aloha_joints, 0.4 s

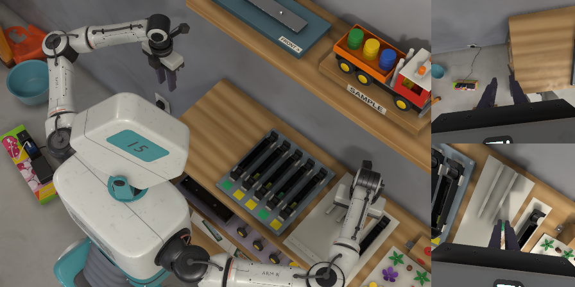R joints 99 58 -100 81 95 -88 0, 512 -401 24, 0 0 -100, 37 -93 0, 9. L joints 101 56 -82 104 100 -105 -129, 438 281 132, 0 0 -100, 3 -100 0, 35. Torso joints 247. Base. Camera -254 -656 1734, 35 37 -86, 70 -71 -2
[1.759, 0.983, -1.428, 1.811, 1.751, -1.831, -2.250, 0.27, 1.720, 1.020, -1.754, 1.416, 1.653, -1.530, 0.005, 0.07, 0.247, 0.000, 0.000, 0.000]

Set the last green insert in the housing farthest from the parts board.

[1.759, 0.984, -1.427, 1.812, 1.751, -1.831, -2.250, 0.27, 1.747, 1.019, -1.737, 1.414, 1.660, -1.571, 0.005, 0.05, 0.247, 0.000, 0.000, 0.000]
